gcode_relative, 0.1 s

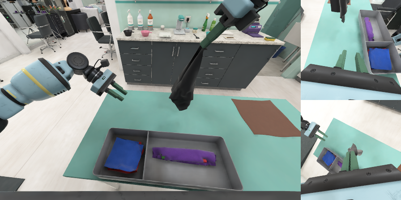R 545 -175 1229, 33 38 -87, 62 -77 -10, 2. L 540 128 1005, -15 -73 -66, -96 28 -8, 28. Base. Head 0 46. Camera 179 0 1347, 70 0 -72, 0 -100 0

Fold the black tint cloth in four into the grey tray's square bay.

T1 G91 G1 X-4.9 Y-22.6 Z6.1 A-0.7 B0.0 C-0.8 S2.9
